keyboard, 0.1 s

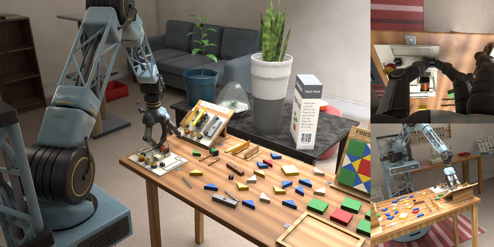R -137 715 1372, 4 100 4, 71 -5 70, 9, tips 0 -18 175, 30 105 171, 0 14 178, -30 106 171. Base. Camera 754, -1 41 91, 100 2 0

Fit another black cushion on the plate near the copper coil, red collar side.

> x9
